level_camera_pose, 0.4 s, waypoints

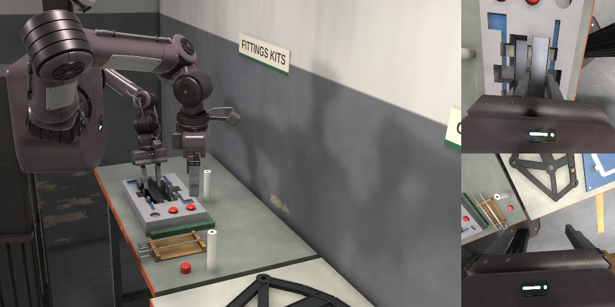R -69 471 1031, 0 100 0, 12 0 -99, 110. L -244 746 1580, 11 97 -23, -91 0 -41, 33. Base. Camera 1630, 1 37 93, 100 -3 0
R483618508500600500512500401110 L439686645511597477409500459033 B500500500

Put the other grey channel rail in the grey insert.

R482618508500600500512500401110 L439688644511597477409501459025
